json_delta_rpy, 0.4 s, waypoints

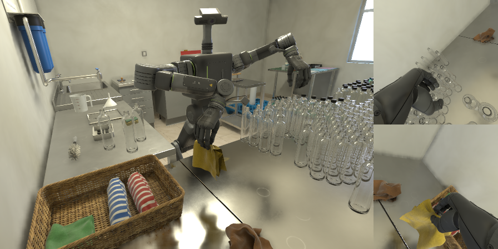R 439 -370 245, 2 -11 -99, 30 -95 11, 0, tips 18 45 122, 20 60 126, 4 56 126, -12 51 122, -27 53 109. L 441 181 393, 0 0 -100, -96 27 0, 31, tips 15 -24 124, 21 -70 125, 4 -70 125, -12 -71 121, -27 -72 110. Base. Camera 946 -806 604, -77 51 -38, 57 82 -4

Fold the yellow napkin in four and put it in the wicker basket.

{"right": {"position": {"x": -22.8, "y": -71.2, "z": 10.7}, "rotation": {"roll": -5.9, "pitch": -1.0, "yaw": -3.2}, "thumb": {"thumb_x": 1.0, "thumb_y": 21.8, "thumb_z": -11.0}, "index": {"index_x": -0.1, "index_y": -19.2, "index_z": -7.9}, "middle": {"middle_x": 0.2, "middle_y": -8.3, "middle_z": -4.5}, "ring": {"ring_x": 0.1, "ring_y": -0.5, "ring_z": -0.2}, "little": {"little_x": -0.1, "little_y": -0.1, "little_z": 0.0}}, "left": {"position": {"x": -0.3, "y": -0.1, "z": 0.1}, "thumb": {"thumb_x": 0.1, "thumb_y": 0.2, "thumb_z": 0.0}, "index": {"index_x": -0.1, "index_y": 0.7, "index_z": 0.0}, "ring": {"ring_x": 0.0, "ring_y": -0.1, "ring_z": 0.0}, "little": {"little_x": 0.0, "little_y": -0.2, "little_z": 0.0}}}
